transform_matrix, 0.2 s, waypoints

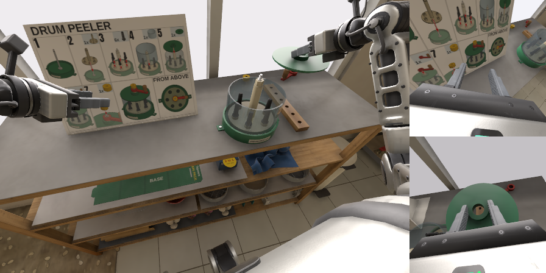R 492 -511 184, 80 -6 -60, -7 -100 0, 44. L 533 83 155, 52 -63 -57, -77 -64 0, 52. Base. Head -23 49. Camera 112 -30 415, 60 -25 -76, -39 -92 0
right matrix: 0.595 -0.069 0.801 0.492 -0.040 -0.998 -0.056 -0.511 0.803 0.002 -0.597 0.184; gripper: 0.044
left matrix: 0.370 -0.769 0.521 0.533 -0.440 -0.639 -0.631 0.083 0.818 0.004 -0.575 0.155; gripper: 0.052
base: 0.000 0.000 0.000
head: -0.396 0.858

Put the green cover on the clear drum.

right matrix: 0.594 0.018 0.804 0.469 0.006 -1.000 0.018 -0.417 0.804 -0.006 -0.594 0.230; gripper: 0.034
left matrix: 0.369 -0.769 0.521 0.533 -0.439 -0.639 -0.632 0.083 0.819 0.004 -0.574 0.156
